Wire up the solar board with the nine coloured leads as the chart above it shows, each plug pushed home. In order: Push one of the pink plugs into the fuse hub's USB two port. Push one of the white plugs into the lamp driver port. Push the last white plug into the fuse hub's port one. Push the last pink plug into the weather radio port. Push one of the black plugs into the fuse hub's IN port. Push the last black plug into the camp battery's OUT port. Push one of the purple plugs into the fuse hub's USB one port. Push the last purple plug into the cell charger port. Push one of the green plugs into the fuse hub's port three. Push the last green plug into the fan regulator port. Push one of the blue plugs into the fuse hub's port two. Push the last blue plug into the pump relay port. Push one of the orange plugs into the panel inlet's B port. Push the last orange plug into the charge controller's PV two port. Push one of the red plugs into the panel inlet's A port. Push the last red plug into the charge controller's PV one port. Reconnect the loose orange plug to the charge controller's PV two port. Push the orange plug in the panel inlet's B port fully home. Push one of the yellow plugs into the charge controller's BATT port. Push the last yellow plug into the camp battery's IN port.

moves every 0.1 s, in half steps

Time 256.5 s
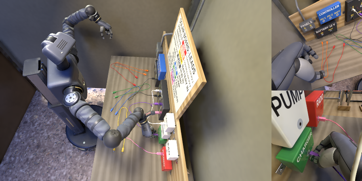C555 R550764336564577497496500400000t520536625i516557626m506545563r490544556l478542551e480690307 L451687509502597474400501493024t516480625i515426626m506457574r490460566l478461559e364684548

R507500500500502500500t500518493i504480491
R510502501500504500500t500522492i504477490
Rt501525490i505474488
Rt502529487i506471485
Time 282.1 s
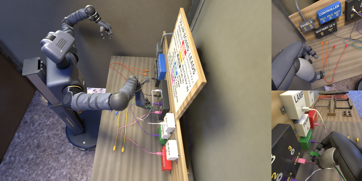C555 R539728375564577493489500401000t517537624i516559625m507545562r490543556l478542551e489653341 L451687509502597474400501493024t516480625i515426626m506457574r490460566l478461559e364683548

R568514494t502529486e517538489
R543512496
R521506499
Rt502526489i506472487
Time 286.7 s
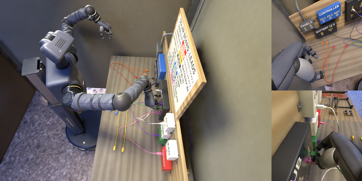C555 R552729376558581490483500401000t515538623i516560626m507545562r490544555l478542551e493660345 L450686509503597474400501493024t516480625i515426626m506457574r490460566l478461559e364683548

R522506505500506500500t506529486
R525506505502506499500t504530485i507466482
R527506504502504499500
R527506504502502499500
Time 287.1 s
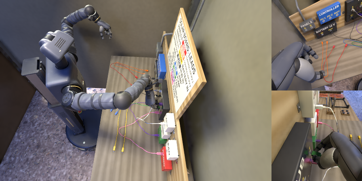C555 R553729376557581487478500402000t512540622i515562626m507545562r490544555l478542551e494660347 L450686509503597474400501493024t516480625i515426626m506457574r490460566l478461559e364683548

R524506504
R521504503
hold
hold
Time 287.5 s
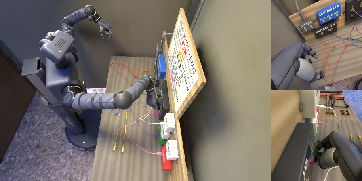C555 R554729376557581487477500403000t510541622i515563626m507545562r490544555l478542551e494661347 L451686509503597474400501493024t516480625i515426626m506457574r490460566l478461559e364683548

hold
hold
R516504506501506497500
R517502508501512497500
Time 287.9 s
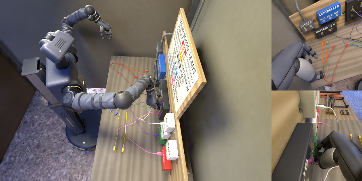C555 R554729376557581486475500403000t510541622i515563626m507545562r490544555l478542551e494661348 L450686509503597474400501493024t516480625i515426626m506457574r490460566l478461559e364683548

R517502508502508499500
R517504508502502499500
Rt509525487
R513502506
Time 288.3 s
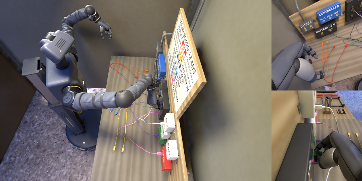C555 R555729376556581483471500404000t509542621i515563626m507545562r490544555l478542551e495662350 L451686509503597474400501493024t516480625i515426626m506457574r490460566l478461559e364683548

R514502507
R514504507
Rt510524488
hold
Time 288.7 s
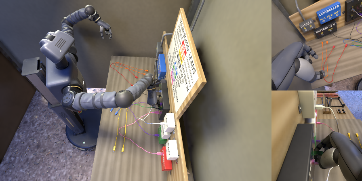C555 R556729376556581483471500404000t509543621i515564626m507545562r490544555l478542551e495662350 L451686509503597474400501493024t516480625i515426626m506457574r490460566l478461559e364683548

hold
R515504509502504499500
R518502512502508499500
hold
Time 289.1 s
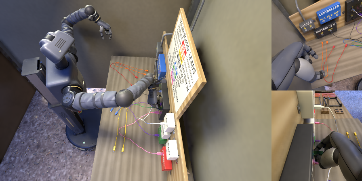C555 R556729376555581481467500406000t508544620i515564626m507545562r490544555l478542551e495662352 L451686509503597475400501493024t516480625i515426626m506457574r490460566l478461559e364683548

R517500511
R517500511
R518502512
R517506511501498497500
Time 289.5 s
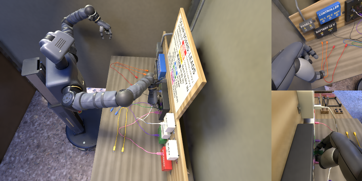C555 R556729376555581480466500406000t508545620i515565626m507545562r490544555l478542551e495663352 L450686509503597475400501493024t516480625i515426626m506457574r490460566l478461559e364683548

R515508509
R516506506
R518506505
R519504507502498499500
R520504509
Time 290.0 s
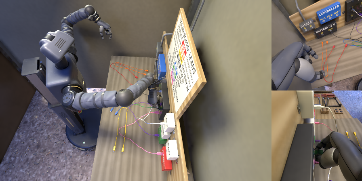C555 R556729376555581480466500406000t508545620i515565626m507545562r490544555l478542551e496663353 L450686509503597474400501493024t516480625i515426626m506457574r490460566l478461559e364683548

R520504509
hold
hold
R513502506
R507502503
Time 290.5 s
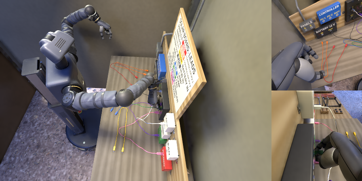C555 R556729376555581480466500406000t507545620i515565626m507545562r490544555l478542551e495663353 L451686509503597474400501493024t516480625i515426626m506457574r490460566l478461559e364683548

R503502501
R500500500
R499500498
hold
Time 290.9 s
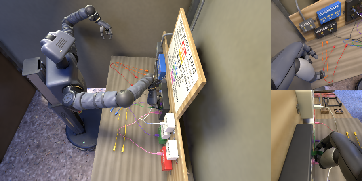C555 R556729376556581481467501406000t509543621i516563626m507545562r490544555l478542551e495662351 L451686509502597474400501493024t516480625i515426626m506457574r490460566l478461559e363683548

Rt510525488i507463482 L502500499
hold
Rt507520491i504472488
Rt503507497i502490497
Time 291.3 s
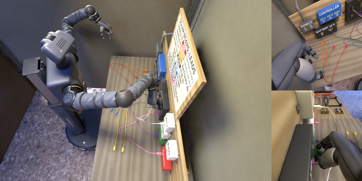C555 R555729376555581481467501406000t509543621i518563626m507545562r490544555l478542551e495662351 L451686509502597474400501493024t516480625i515426626m506457574r490460566l478461559e364683548

Rt500499500i499501500
Rt499498500i498502500
R503500501t500497500i499502499
Rt500496500i499503499
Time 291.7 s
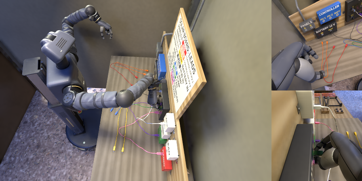C555 R556729376556581481467501406000t508541621i516567626m507545562r490544555l478542551e495662351 L451687509502597474400501493024t516480625i515426626m506457574r490460566l478461559e364683548

Rt503483502i499510499m500499505r500498504l500499504
Rt506477503m500498507r500497506l500499503
Rt509476503i500504499m499498507r500498507l501498505
Rt512478503i500499500m499500506l500499502
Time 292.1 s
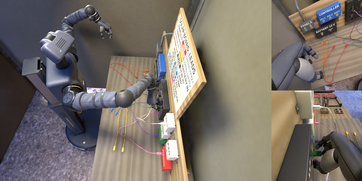C555 R555729376555581481467500406018t507526622i515575625m506543570r490541562l478540555e495662351 L451686509502597474400501493024t516480625i515426626m506457574r490460566l478461559e364683548

R507500503t514480502m500501505r500499504l500500502
Rt515481502r500500502l500500502 L504502502
R508498505t517482502r500500502
R498480504t518482503
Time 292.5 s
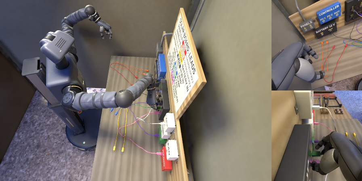C555 R554728376555581481468500405024t510520623i515574626m507544574r490541565l478540557e495662350 L451686509503597474400501493024t516480625i515426626m506457574r490460566l478461559e364683548

R482460505502502499500t519483502l500500502 L504502502
R452446503504504502500t519487501
R421448504506508506500t515493500l501500501
R404472510515522509500t499505500l501500501e481472474
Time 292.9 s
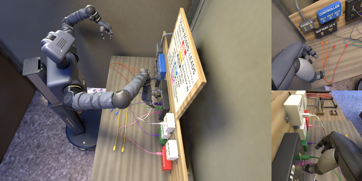C555 R541718377552583482464503407039t528505625i515574626m507544574r490541566l479540559e491655345 L451687509502597474400500493024t516480625i515426626m506457574r490460566l478461559e363683548

R402500518524536508500t490512500 L499498498
R425530525528548506500t489513500
R450554530528554503500t492508500
R464564533526556500500
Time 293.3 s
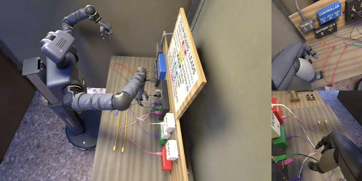C555 R527726383544588483434519427025t516519625i515574626m507544574r490541566l479540560e492657344 L451687509502597474400501493024t516480625i515426626m506457574r490460566l478461559e364683548

R464560533523558499500
R460552533520558501500
R458546534517558504500e510524508
R460540533512560504500
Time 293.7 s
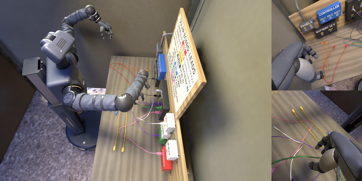C555 R519736389537590478413526459025t515519625i515574626m507544574r490541566l479540560e494663345 L451687509502597474400501493024t516480625i515426626m506457574r490460566l478461559e364683548

R461536535510560505500 L500500500
R460528538507560507500
R459522539505562508500
R460514541502562511500
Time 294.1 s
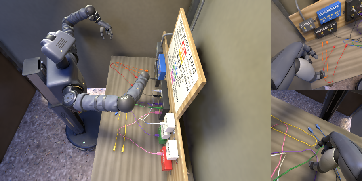C555 R509743398518593468403522509025t515519625i515574626m507544574r490541566l479540560e496668347 L451687509502597474400501493024t516480625i515426626m506457574r490460566l478461559e364683548

R461508540500562514500
R462506541498562518500
R465506542496562519500e504512502
R466510543493562519500
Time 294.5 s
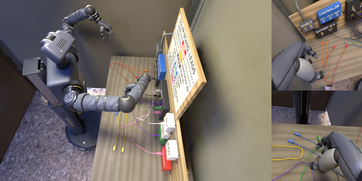C555 R500744407490593464415511551025t515519625i515574626m507544574r490541566l479540560e497672348 L451687509502597474400501493024t516480625i515426626m506457574r490460566l478461559e364683548

R469516544491562520500
R473520546489560524500
R477526546489558527500
R478530543490556528500
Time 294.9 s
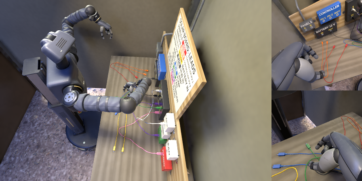C555 R493749417458585467444504583025t515519625i515574626m507544574r490541566l479540560e499677349 L451687509502597474400501493024t516480625i515426626m506457574r490460566l478461559e364683548

R476536537491556527500
R473546525495554522500
R470556512498550516500
R472556501500540507500
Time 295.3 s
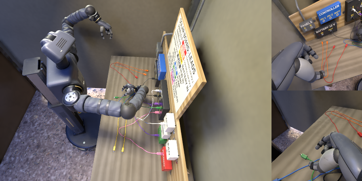C555 R486759422436575485478501598025t515519625i515574626m507544574r490541566l479540560e499685344 L451687509502597474400501493024t516480625i515426626m506457574r490460566l478461559e364683548

R479546497501528502500
R489526498502516499500
R494510499
hold
